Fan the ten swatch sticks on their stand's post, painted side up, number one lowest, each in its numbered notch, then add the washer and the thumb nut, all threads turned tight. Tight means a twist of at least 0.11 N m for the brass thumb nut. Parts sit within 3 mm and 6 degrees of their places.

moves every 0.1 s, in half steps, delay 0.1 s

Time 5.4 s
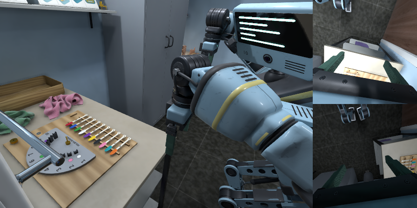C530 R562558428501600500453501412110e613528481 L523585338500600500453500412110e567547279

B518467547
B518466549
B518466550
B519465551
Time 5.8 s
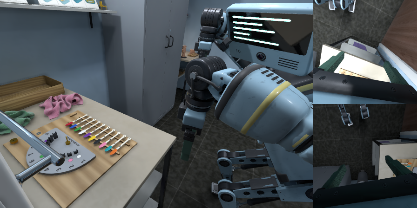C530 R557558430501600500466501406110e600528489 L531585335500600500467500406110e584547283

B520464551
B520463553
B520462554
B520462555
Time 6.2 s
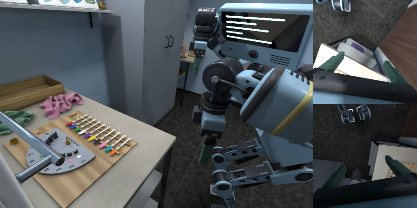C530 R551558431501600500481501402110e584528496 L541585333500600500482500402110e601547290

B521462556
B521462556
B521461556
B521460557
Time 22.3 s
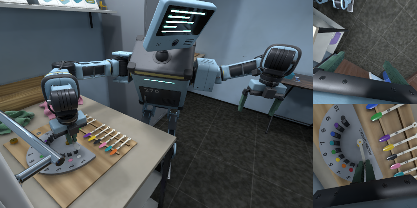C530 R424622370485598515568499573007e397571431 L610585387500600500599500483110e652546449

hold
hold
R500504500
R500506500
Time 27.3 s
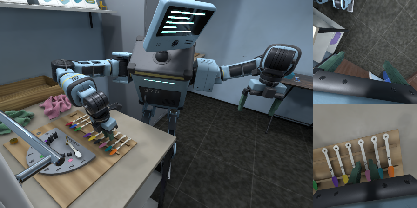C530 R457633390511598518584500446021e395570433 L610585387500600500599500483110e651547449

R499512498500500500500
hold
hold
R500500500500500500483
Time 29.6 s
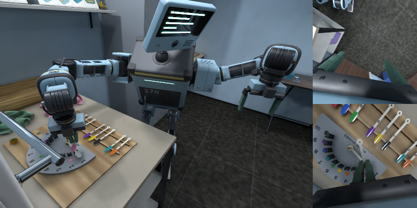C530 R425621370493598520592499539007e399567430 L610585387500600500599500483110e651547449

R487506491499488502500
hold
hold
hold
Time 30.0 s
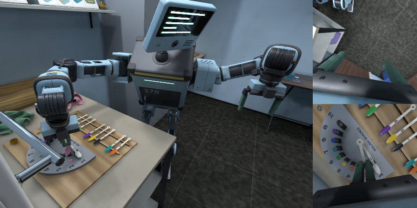C530 R421623367489598518586500551007e399567430 L610585387500600500599500483110e651547449

R500502500
R502504499499502498500
R502506499
R500506500
R500506500
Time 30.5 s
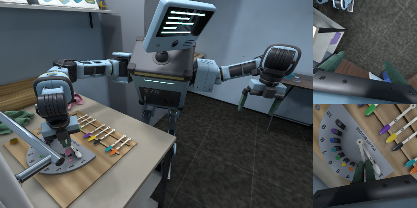C530 R421623367490598518587499550007e399568430 L610585387500600500599500483110e651547449

R500508500
R500510500
R500512500
R500514500
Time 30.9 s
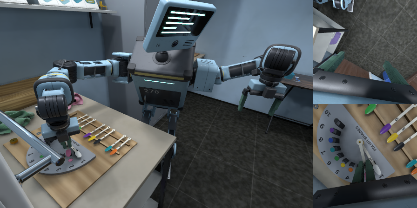C530 R421625367490598518587499550007e399569430 L610585387500600500599500483110e651547449

R500514500
R500512500
R500512500
R500512500
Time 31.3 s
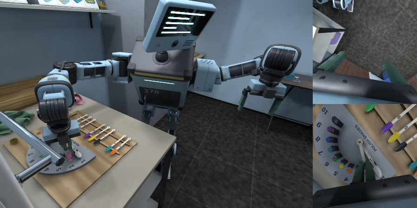C530 R421628367490598518587499550007e399570429 L610585387500600500599500483110e651547449

R500512500
R500512500
R500512500
R500508500
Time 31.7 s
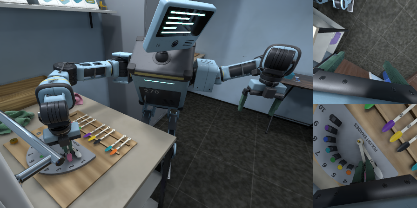C530 R421631367490598518587499550007e399571429 L610585387500600500599500483110e651547449

hold
hold
R500502500500500500510
R500502500500500500506
hold
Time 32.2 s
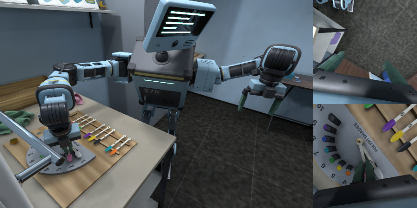C530 R421631367490598518587499550009e399572429 L610585387500600500599500483110e651547449

R502502501
R502500501
R502494501
R502482501
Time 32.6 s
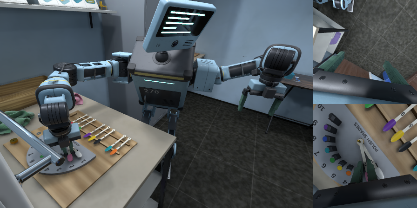C530 R421631367490598518587500550012e399572429 L610585387500600500599500483110e651547449

R501464502
R496456514500508500500
R490458530500518500500
R481472557500532500509e456480544
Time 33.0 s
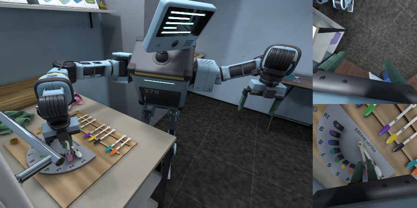C530 R420624369491598519589500547013e398569430 L610585387500600500599500483110e651547449

R473486587502546499500
R466496607502558499500
R464498614500562500500
R462500617500564500500e435506614
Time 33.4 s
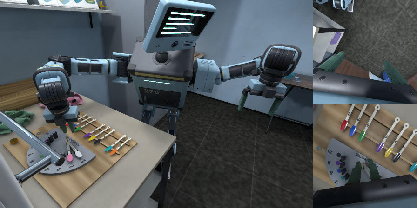C530 R414621388497598521599500512022e386567445 L610585387500600500599500483110e651547449

R463502619502564499500
R466510616502564499500
R466524607502560499500
R472532585502546499500
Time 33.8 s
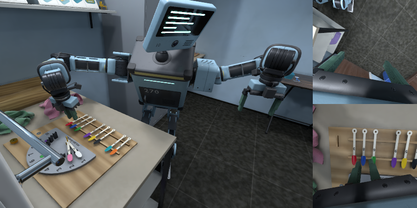C530 R406622413507598519594500466022e373571470 L610585387500600500599500483110e651547449

R481538557502530499500
R492532529502518499500
R497522511
R499510502
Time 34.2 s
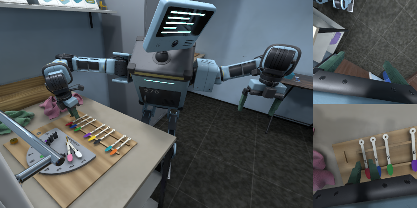C530 R403629424511598518585500447022e370576486 L610585387500600500599500483110e651547449

hold
hold
R500504500
R502508499
R502516499
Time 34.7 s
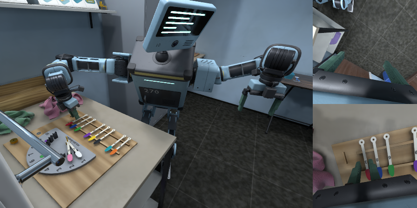C530 R403630424511598518585500447022e370576487 L610585387500600500599500483110e651547449

R502522499498502499495
R501520498
R500512500500500500500
R500506500
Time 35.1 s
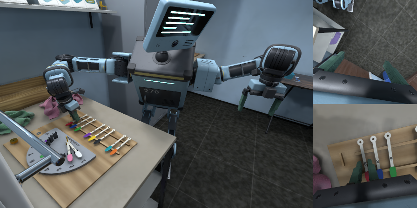C530 R403634424512598518584499446017e370577487 L610585387500600500599500483110e651547449

hold
hold
R500500500500500500483
hold
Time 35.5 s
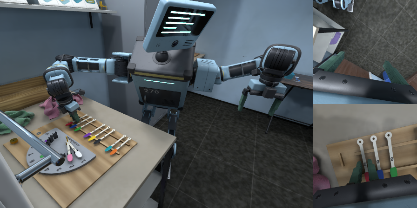C530 R403635424512598518585500447017e370577487 L610585387500600500599500483110e651547449

hold
hold
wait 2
R500494500
R500486500
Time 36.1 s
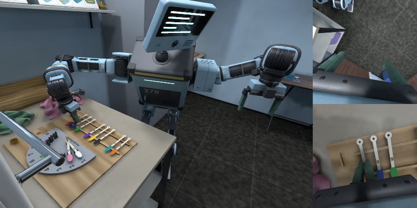C530 R403635424512598518585500447007e370577487 L610585387500600500599500483110e651547449

R499468498
R502454493500498500500
R507446475500490500500
R511448449500480500500e508470442 Le499500498
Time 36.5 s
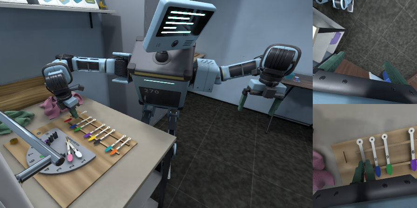C530 R403627423512598518585500448007e370576486 L610585387500600500599500483110e651547449

R518464418500468500500
R524480393500460500500
R528494380501454502500
R528500378499452502500e558480374
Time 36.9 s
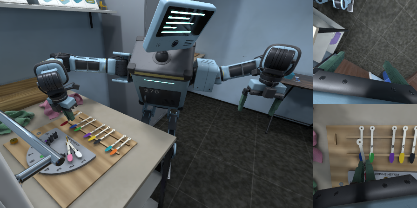C530 R408620403507598521596499471007e374570468 L610585387500600500599500483110e651547449

R529502375498452501500e566484381
R528502378498454501500e573490390
R525508389498456501500
R521512405498462501500
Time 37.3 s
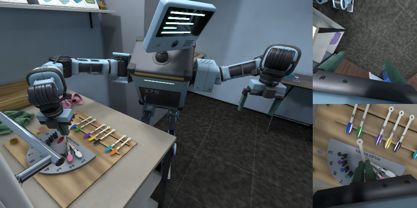C530 R414621377499598522600499506007e388567442 L610585387500600500599500483110e651547449

R513512436498476501500
R505510467498488501500
R499504488
hold
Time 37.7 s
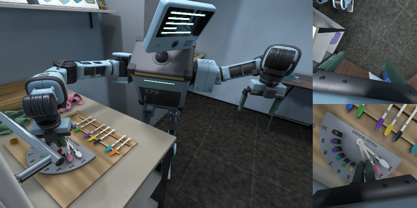C530 R417623365496598521598499521007e399568429 L610585387500600500599500483110e651547449

R500500500
hold
R500502500
hold
R502504499
R502506499
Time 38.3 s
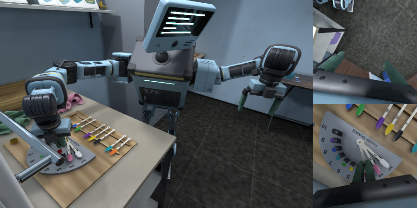C530 R417623365496598521598499521007e400569429 L610585387500600500599500483110e651547449

R500506500
R500506500
R500508500
R500510500
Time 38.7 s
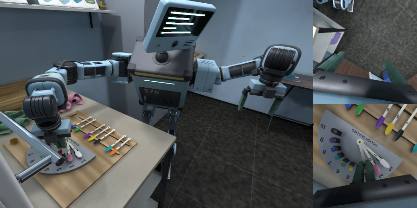C530 R417624365496598521598499521007e400569429 L610585387500600500599500483110e651547449

R500512500
R500512500
R500510500
R500510500
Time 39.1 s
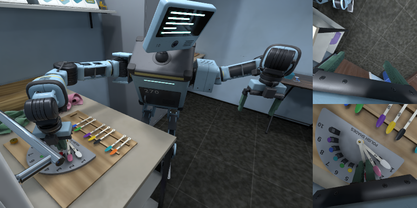C530 R417626365496598521598499521007e399570429 L610585387500600500599500483110e651547449

R500512500
R500512500
R500512500
R500512500
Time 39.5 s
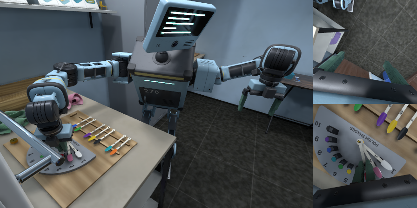C530 R417629365496598521598499521007e399572429 L610585387500600500599500483110e651547449

R500512500
hold
hold
R500502500500498500510
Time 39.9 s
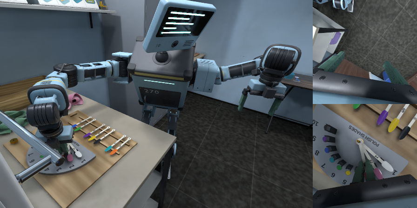C530 R417631365496598521598499521007e399573429 L610585387500600500599500483110e651547449

R500502500500498500506
hold
hold
hold
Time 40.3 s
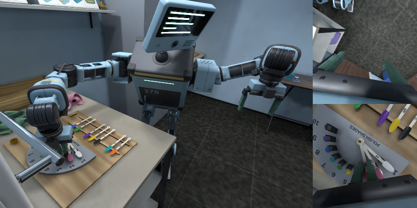C530 R417631365496598521598499522012e399573429 L610585387500600500599500483110e651547449

R502498499
R502490501
R502474501500502500500e502484499
R504462501e504476499
R518460505500508500500e504476499
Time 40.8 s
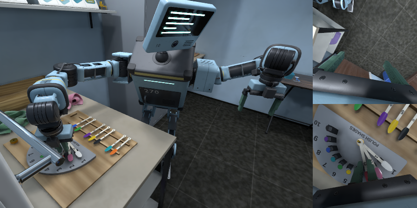C530 R417628365496598521598499522013e399571429 L610585387500600500599500483110e651547449

R539468512500516500509
R566480519500528500500
R591492526500538500500
R606498530500544500500e509492493
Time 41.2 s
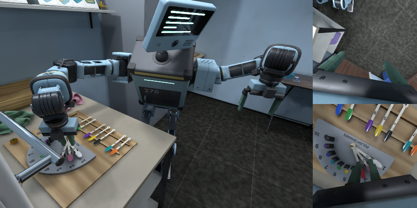C530 R425622368498598521600500510022e400567429 L610585387500600500599500483110e651547449

R615500532502546499500
R615502532500548500500
R615506532500548500500
R606516530499546498500e522496483
